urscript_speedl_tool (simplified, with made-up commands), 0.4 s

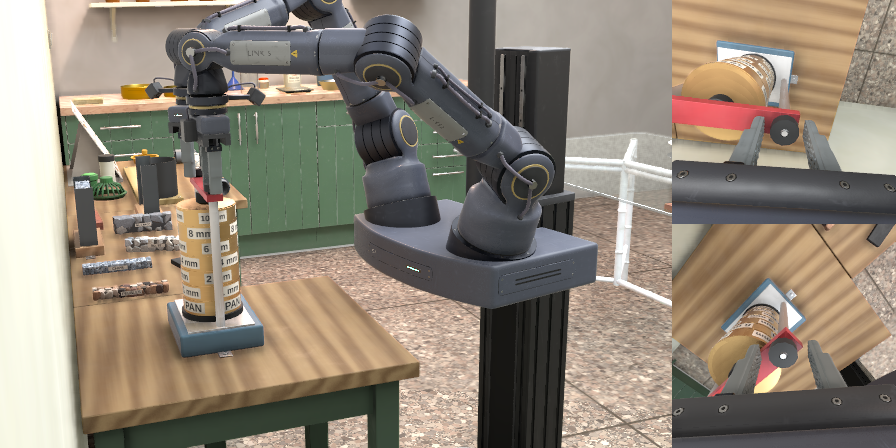R -267 283 1513, 0 100 0, 34 0 94, 50. L -218 284 1366, 0 100 0, 36 0 -93, 41. Base. Camera 589, -1 25 97, 100 2 0

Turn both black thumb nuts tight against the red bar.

right: speedl(in_tool([-0.001, 0.000, -0.023, 0.00, 0.00, 0.00]), a=5)
right: rq_move(139)
left: speedl(in_tool([0.001, 0.000, -0.024, 0.00, 0.00, 0.00]), a=5)
left: rq_move(138)
set_base([0.000, 0.000, 0.000])
